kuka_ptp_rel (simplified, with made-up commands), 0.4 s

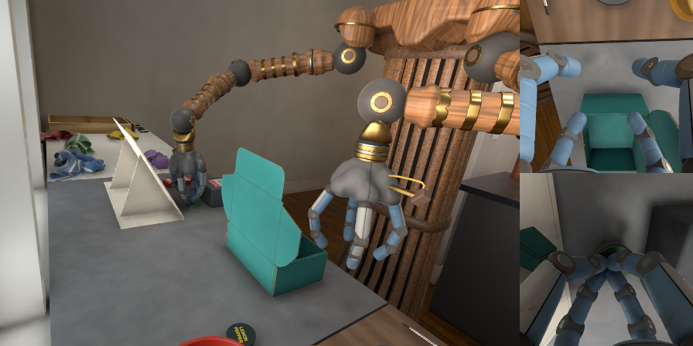R joints 52 78 -113 86 84 -73 -98, 664 -352 895, -13 0 -99, -71 70 10, 6, tips 0 -12 178, 14 0 179, 0 14 179, -13 0 178. L joints 62 76 -100 118 72 -89 -79, 583 283 1031, 1 2 -100, 73 69 3, 90, tips 0 55 179, 54 0 179, 0 -55 178, -55 0 179. Torso joints 475. Base. Camera 1061 599 1323, -57 -77 -29, -82 56 11

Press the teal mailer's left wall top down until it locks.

R: PTP_REL {A1 -1.69, A2 -0.51, A3 0.40, A4 0.54, A5 -0.53, A6 -0.33, A7 2.35}
R: GRIP(9.3)
R: SET_thumb({thumb_x 0.0, thumb_y -1.5, thumb_z -0.1})
R: SET_ring({ring_x 0.2, ring_y 0.0, ring_z 0.9})
L: PTP_REL {A1 -0.10, A2 1.94, A3 2.61, A4 -6.92, A5 4.07, A6 0.88, A7 -7.57}
